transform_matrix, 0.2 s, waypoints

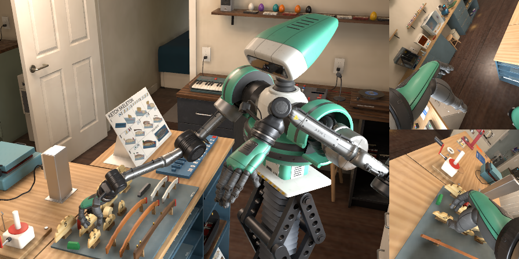R 628 -222 97, 0 0 -100, 71 -71 0, 28, tips 15 25 124, 24 68 125, 6 69 125, -10 40 66, -22 39 60. L 370 335 486, -1 0 -100, -99 -16 1, 96, tips 15 12 123, 21 -106 124, 4 -106 125, -12 -107 122, -28 -104 102. Base. Camera 864 1126 1074, -39 -82 -42, -90 43 -1
right matrix: 0.706 0.708 0.000 0.628 0.708 -0.706 -0.001 -0.222 -0.001 0.001 -1.000 0.097; gripper: 0.028; thumb: 0.015 0.025 0.124; index: 0.024 0.068 0.125; middle: 0.006 0.069 0.125; ring: -0.010 0.040 0.066; little: -0.022 0.039 0.060
left matrix: 0.163 -0.987 -0.006 0.370 -0.987 -0.163 0.002 0.335 -0.003 0.006 -1.000 0.486; gripper: 0.096; thumb: 0.015 0.012 0.123; index: 0.021 -0.106 0.124; middle: 0.004 -0.106 0.125; ring: -0.012 -0.107 0.122; little: -0.028 -0.104 0.102
base: 0.000 0.000 0.000

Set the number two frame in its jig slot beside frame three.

right matrix: 0.706 0.708 0.002 0.628 0.708 -0.706 0.007 -0.222 0.007 -0.004 -1.000 0.087; gripper: 0.018; thumb: 0.015 0.030 0.124; index: 0.024 0.063 0.125; middle: 0.006 0.064 0.125; little: -0.021 0.039 0.059
